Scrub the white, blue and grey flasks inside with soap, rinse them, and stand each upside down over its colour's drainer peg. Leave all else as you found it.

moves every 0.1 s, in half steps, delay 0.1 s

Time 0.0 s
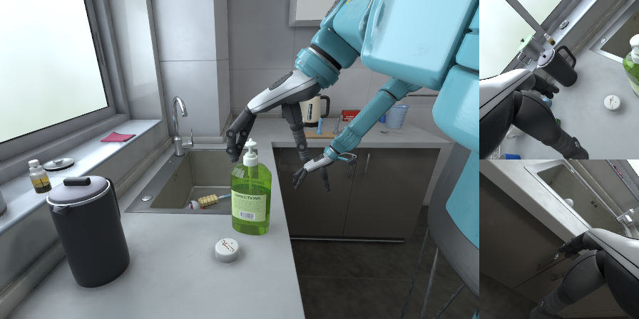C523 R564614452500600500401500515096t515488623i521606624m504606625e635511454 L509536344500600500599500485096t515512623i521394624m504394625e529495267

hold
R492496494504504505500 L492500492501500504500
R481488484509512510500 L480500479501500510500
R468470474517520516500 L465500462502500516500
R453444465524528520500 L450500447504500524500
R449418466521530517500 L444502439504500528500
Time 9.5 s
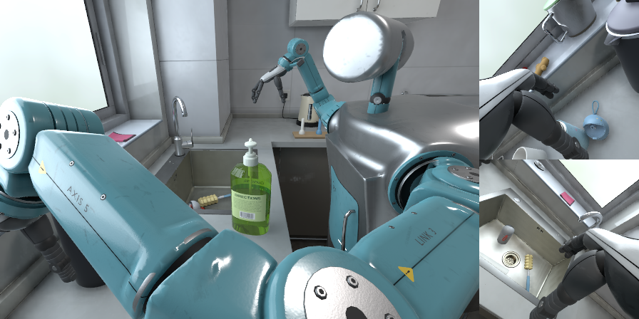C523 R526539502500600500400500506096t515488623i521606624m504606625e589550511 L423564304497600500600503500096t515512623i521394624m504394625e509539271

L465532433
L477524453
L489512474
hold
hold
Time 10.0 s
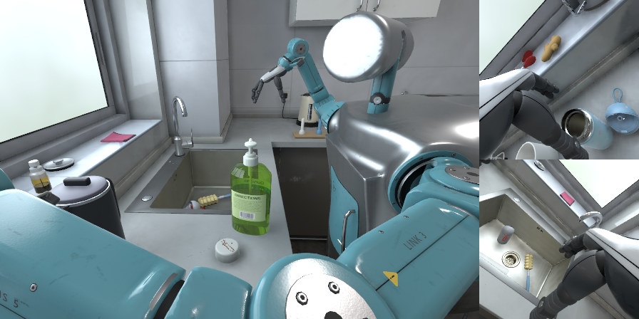C523 R526539502500600500400500506096t515488623i521606624m504606625e589550511 L415571288500600500600500502096t515512623i521394624m504394625e507542272

hold
L499524498t500498501i500502501m500503500
L499546496t500496501i500505501m500505500e506514490
L498556494t500496501m500505500
L499552496t500494501i500506500m500505500
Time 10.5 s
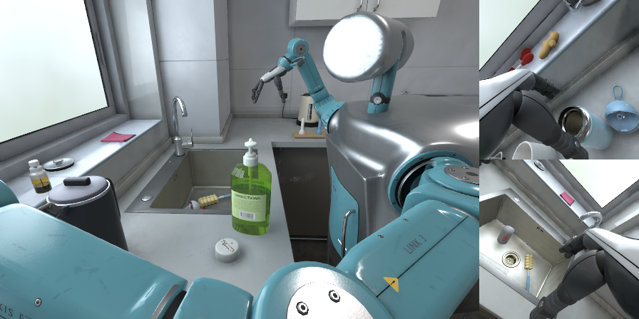C523 R526539502500600500400500506096t515488623i521606624m504606625e588550511 L415576288500600500600500502096t515510624i521397625m504396625e508544271

L499550498t500494500i500505500m500505500
L500542500t500495500i500505500m500505500
L500526500t500496500i500505500m500505500
Lt500495500i500505500m500505500
Lt500495500i500505500m500505500
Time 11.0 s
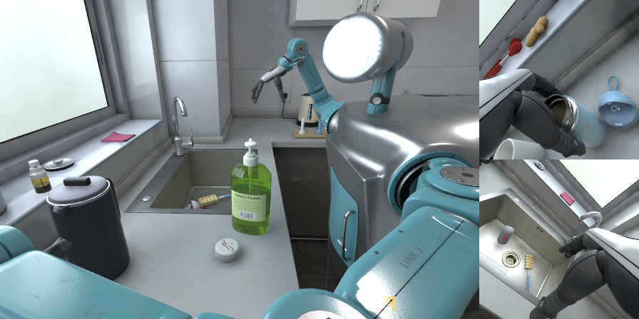C523 R526539502500600500400500506096t515488623i521606624m504606625e588550511 L414588287499600500600501502082t516502624i521406625m504404625e509549270

Lt500495500i500505500m500505500
Lt500495500i500505500m500505500
Lt500495500i500505500m500505500
Lt500496500i500505500m500505500
Lt499500500i500505500m500505500
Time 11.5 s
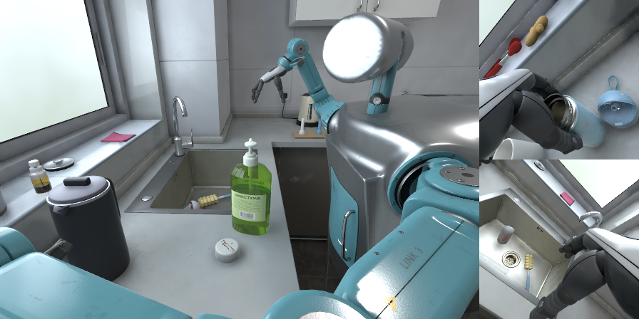C523 R526539502500600500400500506096t515488623i521606624m504606625e588550511 L415588287499600500600501502067t516495624i521414625m504412625e509549270

Li500505500m500505500
Lt500501500i500501500m500505500
Li500499500m500505500
Li500501500m499500500
Lt500484499i500510499m500504499
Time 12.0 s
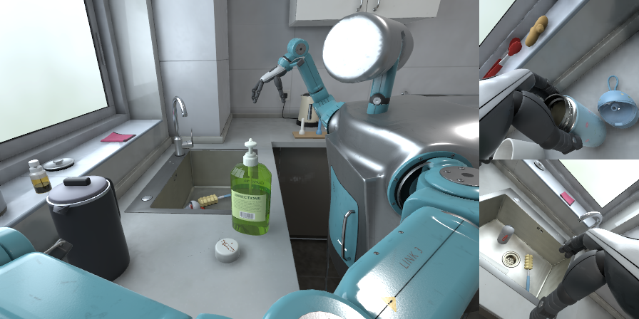C523 R526539502500600500400500506096t515488623i521606624m504606625e588550511 L414588287499600500600501502062t515495624i521417625m504418625e509549270

Lt501468496i500520497m500509498
Lt503458491i499527494m501514496
hold
Lt504458490i499529493m500517496
hold
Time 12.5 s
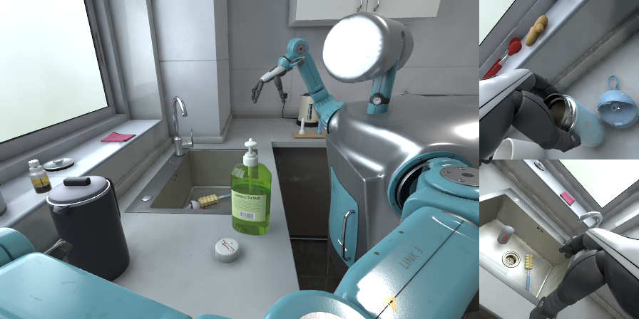C523 R526539502500600500400500506096t515488623i521606624m504606625e588550511 L415588287499600500600501502057t515492624i521419625m504419625e509549270

L498496501
L498474501
L500448500
L501424502
L504412505
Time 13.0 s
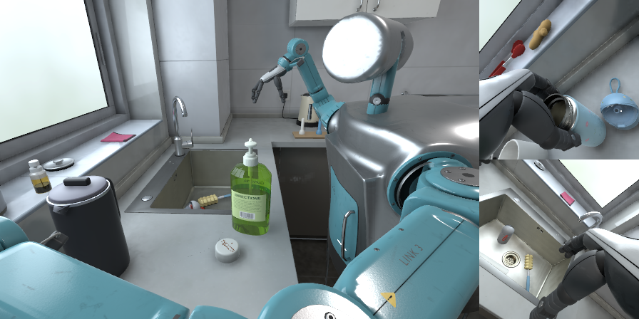C523 R526539502500600500400500506096t515488623i521606624m504606625e588550511 L414583287499600500600501502057t515492625i521419625m503420625e509547271

L514412521499510498500
L528424542499524496500
L545446573498540494500e507476496
L559466596500552494500e506486492
L569480608500556494500e506498492
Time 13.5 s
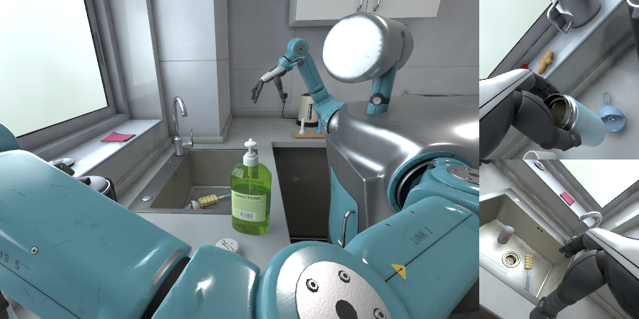C523 R526539502500600500400500506096t515488623i521606624m504606625e588550511 L420563296502600499599498486057t515492625i521419625m503420625e508538272

L570488611501558496500e501504498
L569496614501558496500
L567500614501556496500
L561504618501556496500
L556506620503556497500
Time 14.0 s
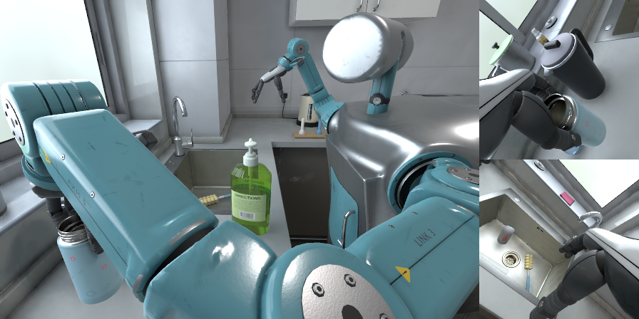C523 R526539502500600500400500506096t515488623i521606624m504606625e588550511 L438560325504600497579495439057t516492625i521419625m503420625e508539272

L548508624503554497500e470504550
L542510623503552497500
L536512625502550499500
L531516626502550501500
L529518627504548501500
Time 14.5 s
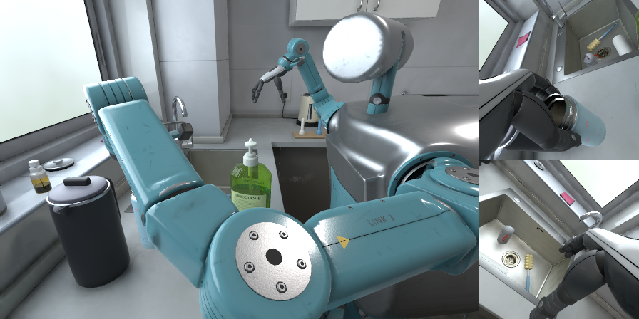C523 R526539502500600500400500506096t515488623i521606624m504606625e588550511 L451562357504600496540495409057t516492625i521419625m503420625e499541287

L526522626504548501500e477508596
L526532624505546503500e481508598
L524540618505544505500
L520556596503536503500
L515566570503526503500t502458490m501515497
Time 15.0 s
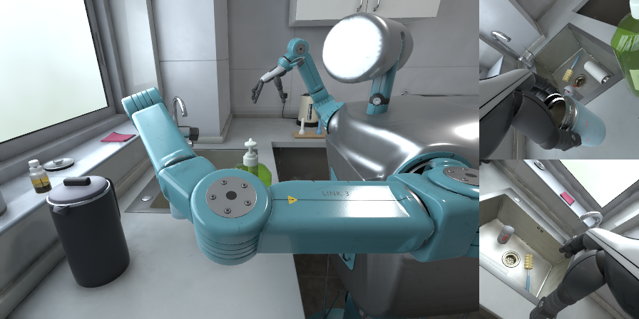C523 R526539502500600500400500506096t515488623i521606624m504606625e588550511 L458570390501600499498499400057t516492625i521419625m503420625e493544313

L509566539502514501500
L504558513
L500544500
L499530498
L499514498
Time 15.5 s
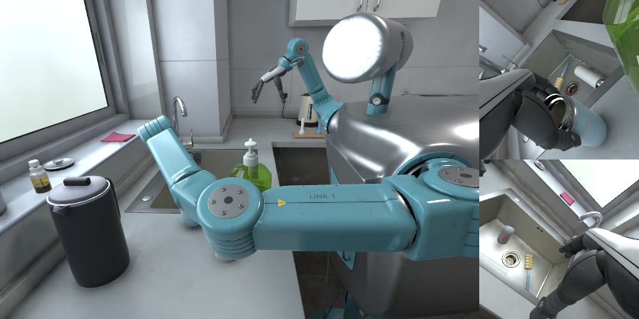C523 R526539502500600500400500506096t515488623i521606624m504606625e588550511 L460586400500600500485500401057t515492625i521419625m504420625e494553321

hold
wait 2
L500502500t501478497i499515498m501508498
Lt500501500i500501500m500501500
Li500499500m500499500
Lt500501500i500498500m500498500
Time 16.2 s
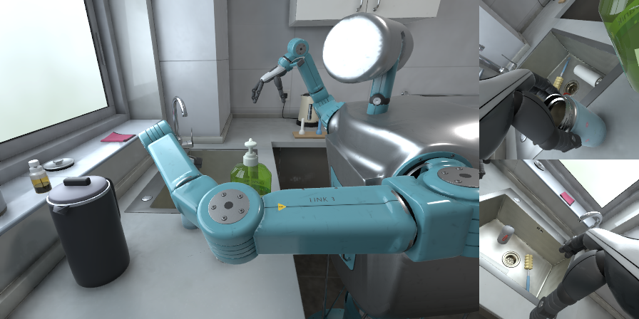C523 R526539502500600500400500506096t515488623i521606624m504606625e588550511 L460588400500600500485500401060t515494624i521419625m504419625e494554321

Lt500501500i500498500m500498500
Li500497500m500497500
Lt500506500i500492500m500492500
Lt500508500i500487500m500487500
Lt500506500i500490500m500490500
hold
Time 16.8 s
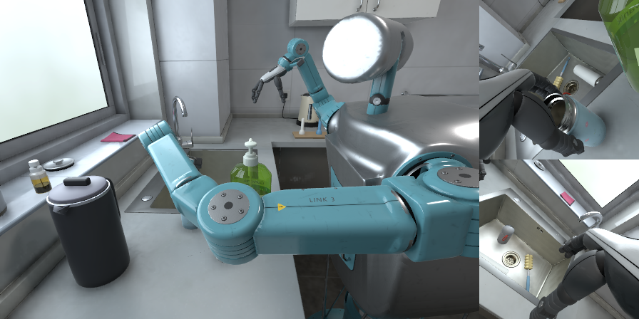C523 R526539502500600500400500506096t515488623i521606624m504606625e588550511 L460588400500600500485500401079t515502624i522407625m504408625e494554321

hold
Lt500499500
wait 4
L500488500
L500466500
L500444500
L500428500e498452509
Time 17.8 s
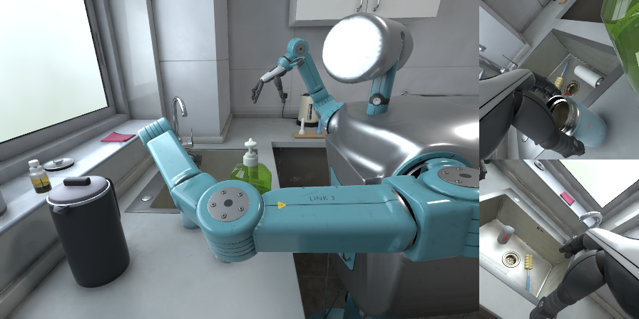C523 R526539502500600500400500506096t515488623i521606624m504606625e588550511 L460585400500600500485500401082t515502624i522404625m504405625e494552321

L500424500
L500436500
L500460500
L500482500
hold
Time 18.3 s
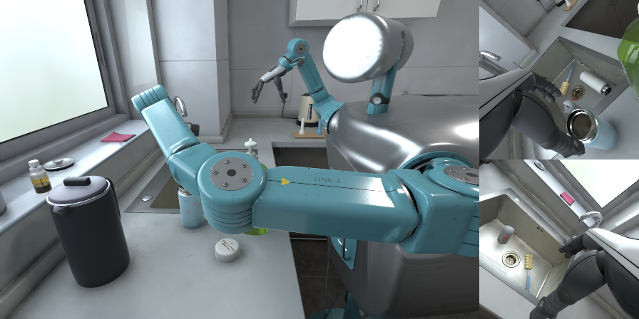C523 R526539502500600500400500506096t515488623i521606624m504606625e588550511 L460568400500600500485500401082t515502624i522404625m504405625e494542323

hold
hold
R509506489495502512500 L501484489504490501500
R523516479488506526500 L501466475509478502500
R542526466482506540500 L501444460515462502500
R552536457474502549500 L503428451519452503500
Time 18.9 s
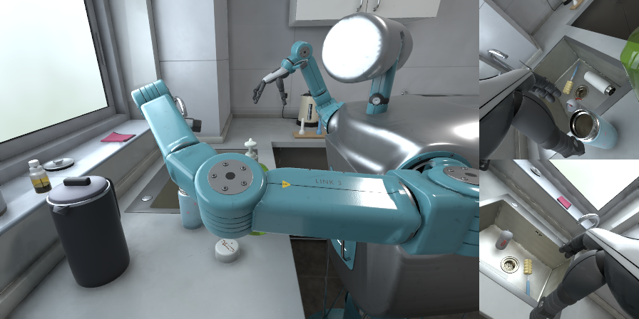C523 R527541500491600496401492508096t515488623i521606624m504606625e593555509 L460564398499600503493503400082t515502624i522404625m504405625e494542318

R537550454471488554500 L507418444522446504500e514478399
R513562457473474553500 L509414442524444504500e521470403
R478566452479464551500 L509414443526444503500
R452562445484456548500 L509414443528444505500
R427548431495450541500 L511414443528444505500
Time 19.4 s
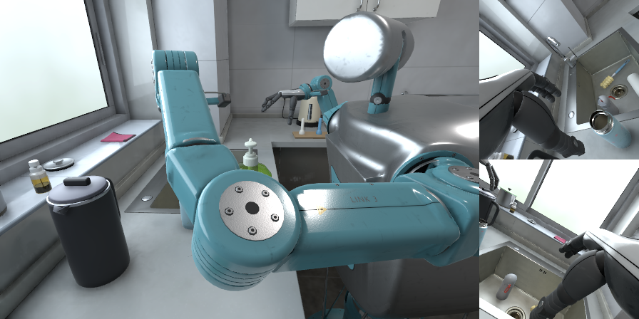C523 R532554487451582470414449501096t515488623i521606624m504606625e605590489 L461543384489597521539523411082t515502624i522404625m504405625e498536293

R414532420503450532500 L512416445528444505500
R404512416514452521500 L513422449527448507500
R400494415520454513500 L513430455525452508500
R398478416526454505500 L509446464520462505500
R402470421529458498500 L506464476515474502500
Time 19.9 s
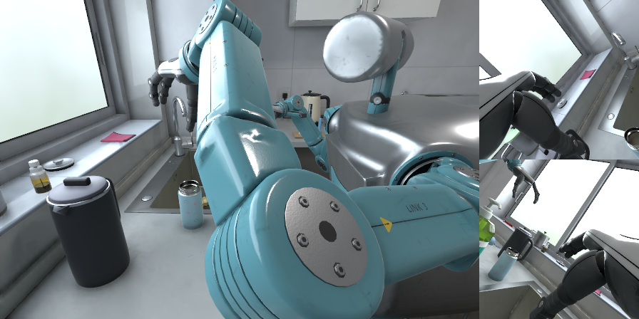C523 R509560465450571450438430464096t515488623i521606624m504606625e588598488 L463521371469589534573545448082t515502624i522404625m504405625e505528279

R426472442524470496500 L503482487508486500500
R452478461517484495500
R467480470513488496500
R467482472513490496500
R467482472513490496500
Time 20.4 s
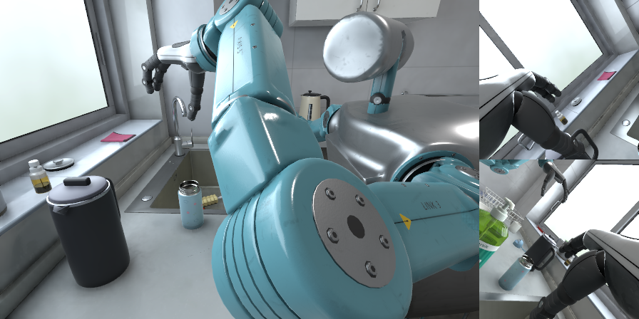C523 R492554450465581453450442436096t515488623i521606624m504606625e570574506 L464516367464586536578549461082t515502624i522404625m504405625e506526278

R468482474513490494500
R471480477512494492500
R474480480514496492500 L500500500
R473482478514496492500
R473482476514494492500
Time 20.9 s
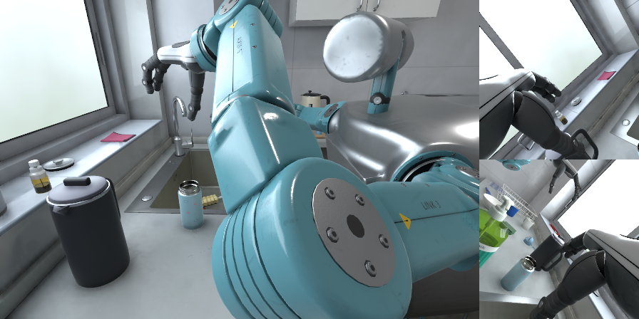C523 R484549443474588461453453425096t515488623i521606624m504606625e557559508 L464516367464586536578549461082t515502624i522404625m504405625e506526278

R474482474514494492500
R476480473515494494500
R469476469518494491500
R451466451531492483500
R439456436539488477500
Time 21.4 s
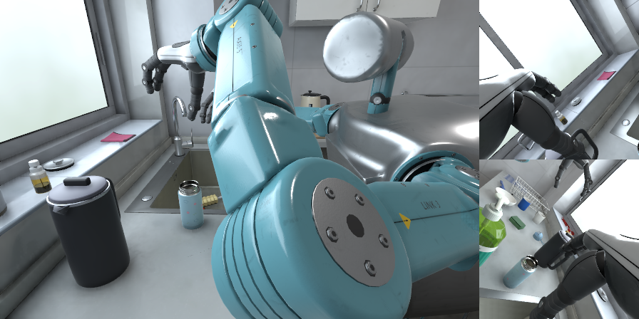C523 R477544437483595473454469417096t515488623i521606624m504606625e536556499 L464516367464586536578549461082t515502624i522404625m504405625e506526278

R446456438538490479500
R461468455529494486500
R482484480517498493500
R495496495
R498500501
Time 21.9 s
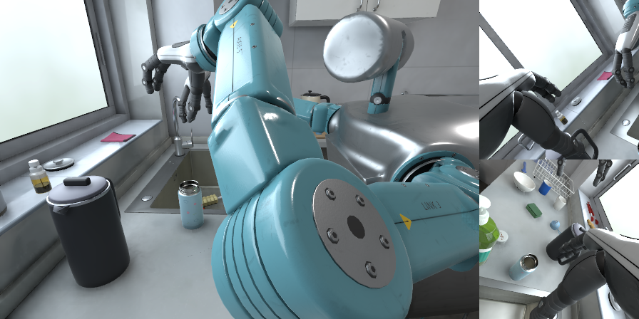C523 R466536425500600500458500409096t515488623i521606624m504606625e514537478 L464516367464586536578549461082t515502624i522404625m504405625e507526278

hold
hold
B499495502
B498487505
B497477509
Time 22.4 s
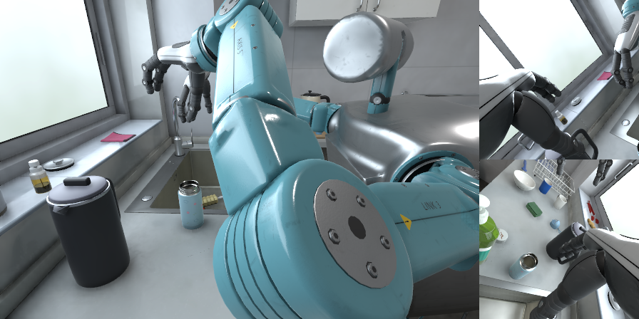C523 R466536426500600501458500409096t515488623i521606624m504606625e514537478 L464516368464586536578549461082t515502624i522404625m504405625e507526278

B496468512
B495460514
B494453517
B494446520
B493441522
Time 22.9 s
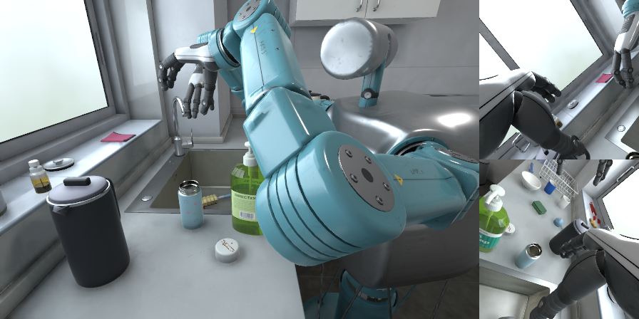C523 R467536440500600500463500407096t515488623i521606624m504606625e512537493 L469516382462586534580549465082t515502624i522404625m504405625e515526293

B493438523
B492435524
B492433524
B492433524
B493434525
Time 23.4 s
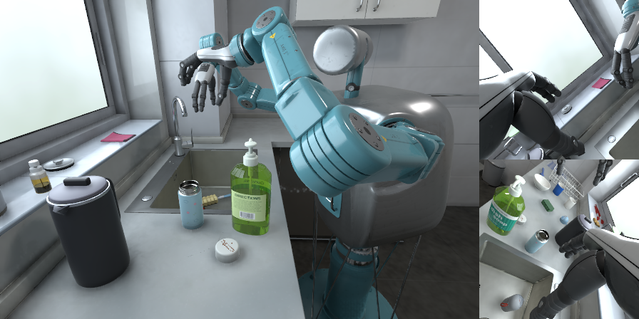C523 R467536463500600500472500404096t515488623i521606624m504606625e507537519 L474516406459586531583549473082t515502624i522404625m504405625e528526321

B493436524
B493439522
B493443521
B494449519
B495456516
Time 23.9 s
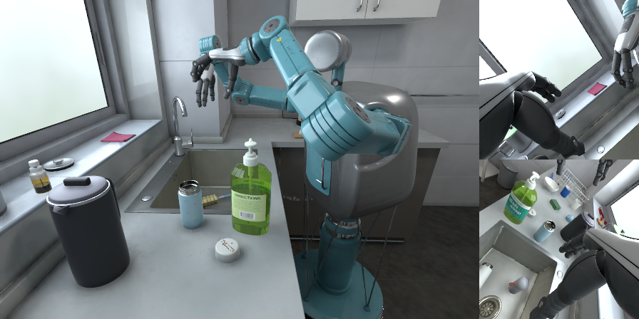C523 R465536486500600500480500402096t515488623i521606624m504606625e500537546 L477516429457586527585549480082t515502624i522404625m504405625e538526349

B496464513
B497472511
B497480508
B498489504
hold
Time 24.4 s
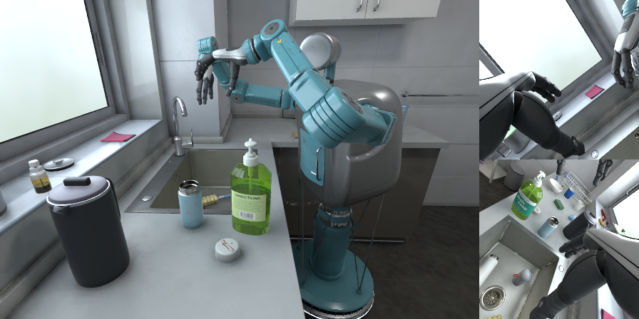C523 R463536496500600500485500401096t515488623i521606624m504606625e494537559 L477516440456586525586549484082t515502624i522404625m504405625e543526365

hold
R494522487 B500500500
R487548477
R479576462501498498500
R474596451
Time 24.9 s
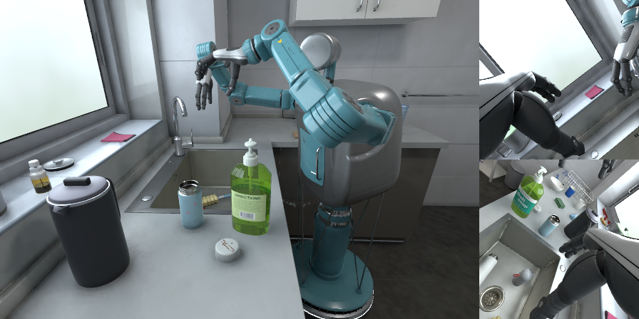C523 R461542493500600500485500401096t515488623i521606624m504606625e494540559 L477516440456586525586549484082t515502624i522404625m504405625e543526366

R473610445501498498500
R474614443
R474616443
R474616443500500500500
R476618444e503548466
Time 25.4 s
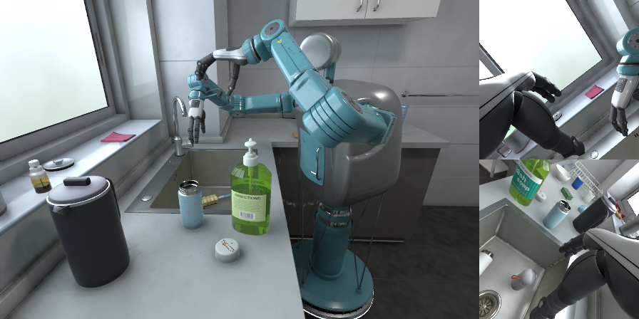C523 R454572478502600502486502401096t515488623i521606624m504606625e492555552 L477516440456586525586549484082t515502624i522404625m504405625e543526366

R477618446e504546464
R479618446e505546459
R479618446
R482614449497502503500
R485604452
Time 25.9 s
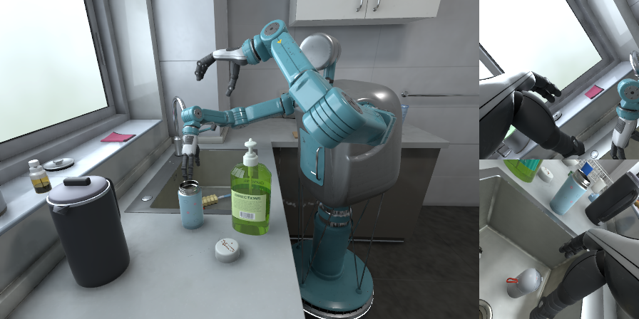C523 R449603463503600502486502401096t515488623i521606624m504606625e494567541 L477516440456586525586549484082t515502624i522404625m504405625e543526366

R488584464497502505500
R491560474
R496532487
hold
hold
